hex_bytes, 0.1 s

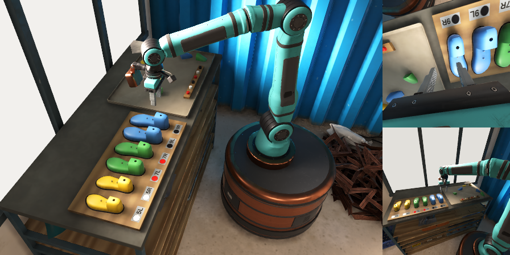R -140 896 1098, -1 100 -1, -29 -1 -96, 49. Camera 1025, 1 70 72, 100 -1 0

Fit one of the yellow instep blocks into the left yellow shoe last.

7736BC8227FC8047838EE
